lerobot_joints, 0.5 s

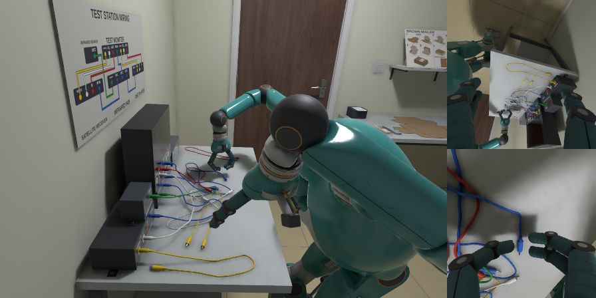R joints 101 97 -81 120 104 -77 -160, 404 -319 36, -12 8 -99, -91 -41 8, 20, tips 0 -19 129, 12 18 131, -12 18 130. L joints 144 123 -84 109 -48 102 44, 350 386 298, 12 -41 -90, 96 26 1, 126, tips 0 75 145, 12 -74 147, -12 -74 147. Torso joints 381. Base. Camera 418 820 613, -1 -92 -38, -100 0 4
{"right_j1.pos": 101.0, "right_j2.pos": 96.8, "right_j3.pos": -81.2, "right_j4.pos": 120.3, "right_j5.pos": 103.9, "right_j6.pos": -76.7, "right_j7.pos": -159.7, "right_grip.pos": 16, "right_thumb_x.pos": 0.0, "right_thumb_y.pos": -18.9, "right_thumb_z.pos": 129.3, "right_index_x.pos": 11.5, "right_index_y.pos": 18.0, "right_index_z.pos": 130.6, "right_middle_x.pos": -11.5, "right_middle_y.pos": 17.8, "right_middle_z.pos": 130.3, "left_j1.pos": 143.8, "left_j2.pos": 122.7, "left_j3.pos": -83.9, "left_j4.pos": 109.3, "left_j5.pos": -48.1, "left_j6.pos": 102.4, "left_j7.pos": 43.9, "left_grip.pos": 100, "left_thumb_x.pos": 0.0, "left_thumb_y.pos": 75.1, "left_thumb_z.pos": 145.4, "left_index_x.pos": 11.5, "left_index_y.pos": -74.0, "left_index_z.pos": 146.6, "left_middle_x.pos": -11.5, "left_middle_y.pos": -74.0, "left_middle_z.pos": 146.6, "t1.pos": 381.2, "forward.pos": 0.0, "left.pos": 0.0, "turn_left.pos": 0.0}

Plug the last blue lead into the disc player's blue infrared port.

{"right_j1.pos": 101.0, "right_j2.pos": 93.4, "right_j3.pos": -80.4, "right_j4.pos": 120.5, "right_j5.pos": 108.4, "right_j6.pos": -77.7, "right_j7.pos": -152.0, "right_grip.pos": 16, "right_thumb_x.pos": 0.0, "right_thumb_y.pos": -18.8, "right_thumb_z.pos": 129.4, "right_index_x.pos": 11.5, "right_index_y.pos": 18.7, "right_index_z.pos": 130.2, "right_middle_x.pos": -11.5, "right_middle_y.pos": 17.8, "right_middle_z.pos": 130.0, "left_j1.pos": 143.8, "left_j2.pos": 122.7, "left_j3.pos": -84.0, "left_j4.pos": 109.3, "left_j5.pos": -48.1, "left_j6.pos": 102.3, "left_j7.pos": 43.9, "left_grip.pos": 100, "left_thumb_x.pos": 0.0, "left_thumb_y.pos": 75.1, "left_thumb_z.pos": 145.4, "left_index_x.pos": 11.5, "left_index_y.pos": -74.0, "left_index_z.pos": 146.6, "left_middle_x.pos": -11.5, "left_middle_y.pos": -74.0, "left_middle_z.pos": 146.5, "t1.pos": 381.2, "forward.pos": 0.0, "left.pos": 0.0, "turn_left.pos": 0.0}
